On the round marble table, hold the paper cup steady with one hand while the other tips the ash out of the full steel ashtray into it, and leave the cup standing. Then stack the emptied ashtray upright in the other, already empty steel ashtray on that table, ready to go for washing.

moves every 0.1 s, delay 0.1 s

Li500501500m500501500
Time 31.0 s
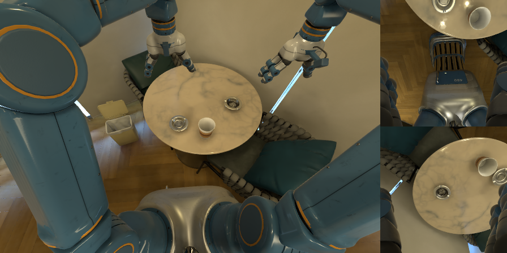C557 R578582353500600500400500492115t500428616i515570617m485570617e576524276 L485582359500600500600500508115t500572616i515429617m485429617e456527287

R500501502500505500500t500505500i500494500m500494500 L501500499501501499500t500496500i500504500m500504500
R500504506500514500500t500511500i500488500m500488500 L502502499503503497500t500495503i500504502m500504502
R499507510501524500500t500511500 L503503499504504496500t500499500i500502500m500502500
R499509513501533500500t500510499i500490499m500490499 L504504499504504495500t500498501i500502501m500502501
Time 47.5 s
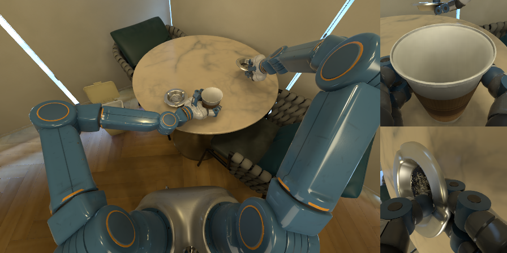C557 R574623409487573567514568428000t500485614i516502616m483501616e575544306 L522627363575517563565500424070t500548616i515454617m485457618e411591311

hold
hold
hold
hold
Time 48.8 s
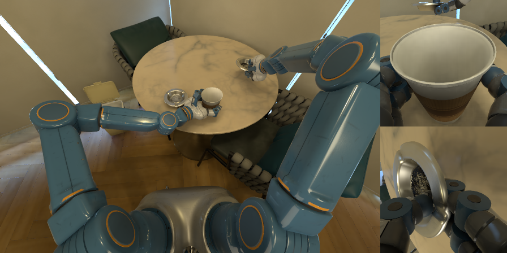C557 R574623409487573567514568428000t500485614i516502616m483501616e575544306 L522627363575517563565500424070t500548616i515454617m485457618e411591311

hold
hold
hold
hold
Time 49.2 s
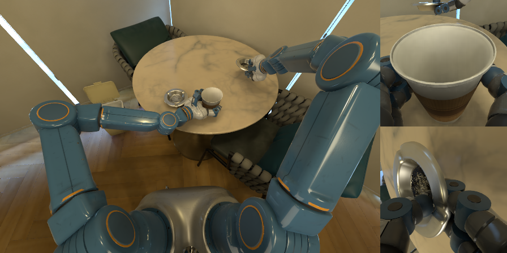C557 R574623409487573567514568428000t500485614i516502616m483501616e575544306 L522627363575517563565500424070t500548616i515454617m485457618e411591311

hold
hold
hold
hold
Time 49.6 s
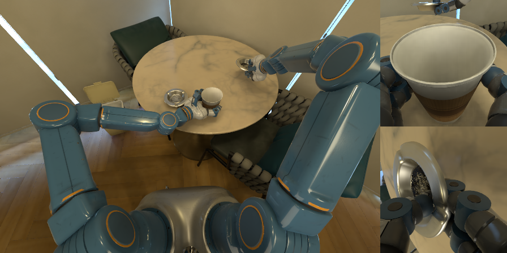C557 R574623409487573567514568428000t500485614i516502616m483501616e575544306 L522627363575517563565500424070t500548616i515454617m485457618e411591311

hold
hold
hold
hold
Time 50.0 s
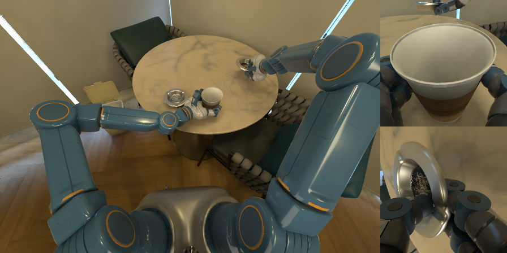C557 R574623409487573567514568428000t500485614i516502616m483501616e575544306 L522627363575517563565500424070t500548616i515454617m485457618e411591311

hold
hold
hold
hold
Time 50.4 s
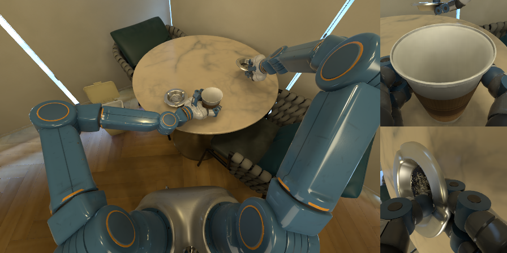C557 R574623409487573567514568428000t500485614i516502616m483501616e575544306 L522627363575517563565500424070t500548616i515454617m485457618e411591311

hold
hold
hold
hold
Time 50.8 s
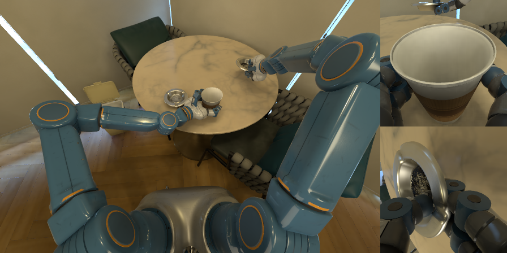C557 R574623409487573567514568428000t500485614i516502616m483501616e575544306 L522627363575517563565500424070t500548616i515454617m485457618e411591311

hold
hold
hold
hold
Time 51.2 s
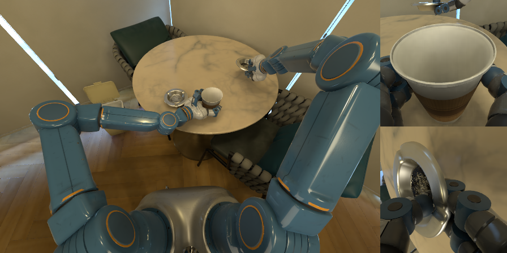C557 R574623409487573567514568428000t500485614i516502616m483501616e575544306 L522627363575517563565500424070t500548616i515454617m485457618e411591311

hold
hold
hold
hold
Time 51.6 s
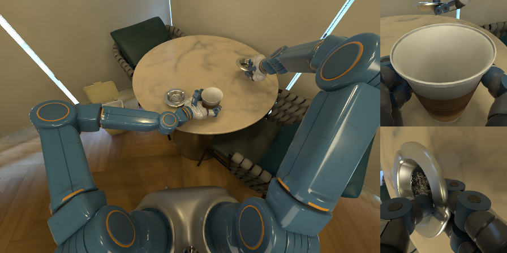C557 R574623409487573567514568428000t500485614i516502616m483501616e575544306 L522627363575517563565500424070t500548616i515454617m485457618e411591311

hold
hold
hold
hold
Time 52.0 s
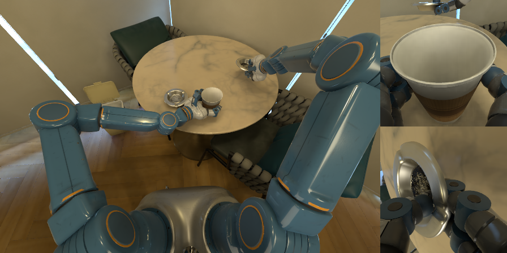C557 R574623409487573567514568428000t500485614i516502616m483501616e575544306 L522627363575517563565500424070t500548616i515454617m485457618e411591311

hold
hold
hold
hold
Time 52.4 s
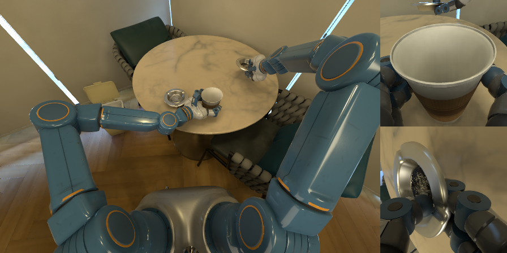C557 R574623409487573567514568428000t500485614i516502616m483501616e575544306 L522627363575517563565500424070t500548616i515454617m485457618e411591311

hold
hold
hold
hold
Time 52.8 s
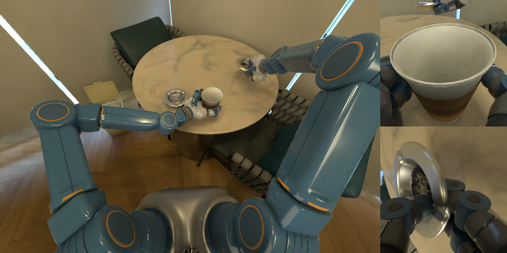C557 R574623409487573567514568428000t500485614i516502616m483501616e575544306 L522627363575517563565500424070t500548616i515454617m485457618e411591311

hold
hold
hold
hold
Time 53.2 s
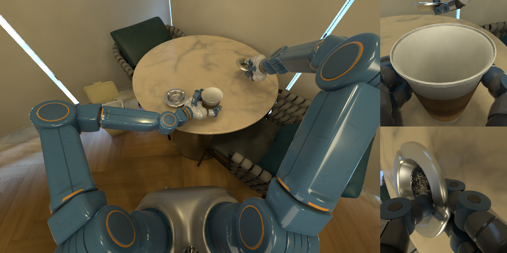C557 R574623409487573567514568428000t500485614i516502616m483501616e575544306 L522627363575517563565500424070t500548616i515454617m485457618e411591311

R496495498501495499500
R492491496502490498500 Lt500496499i499503500m499503499
R489487493503485497500
R485485491504480496500
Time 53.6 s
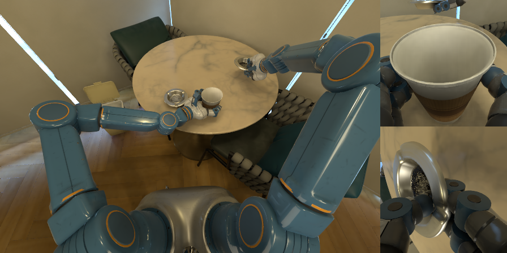C557 R572621408482572567523569432000t500485614i516502616m483501616e576543305 L522627363575517563565500424069t500548616i515454617m485457617e411591311

R483483490505478495500
R482483490505477495500
R482484491505476495500
R483485491505476495500
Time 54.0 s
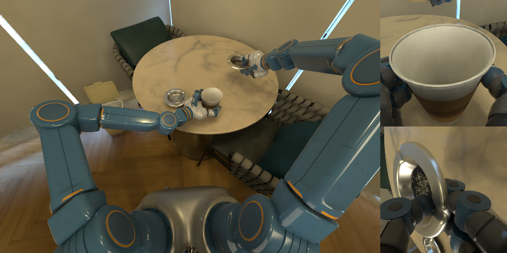C557 R563613403463569562552571452000t500485614i516502616m483501616e584543299 L522627363575517563565500424069t500547615i515454617m484457617e411591311

R482487490505476495500
R482488490504476495500e508505499
R482490490504476496500
R482491491505477496500
